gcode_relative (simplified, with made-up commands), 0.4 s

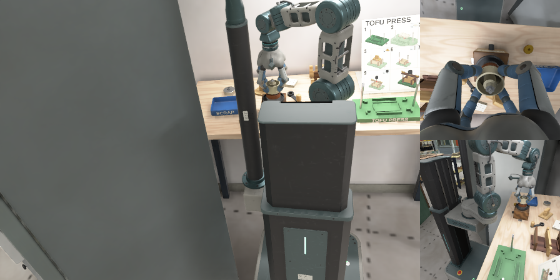R 375 151 141, 0 0 -100, 60 80 0, 51, tips 0 -35 157, 35 0 157, 0 36 157, -35 0 157. Base. Camera -867 -30 891, 73 29 -62, 24 -96 -17

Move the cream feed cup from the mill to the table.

G91 G1 X-0.1 Y-0.2 Z48.3 A0.0 B0.0 C0.0 S36.8
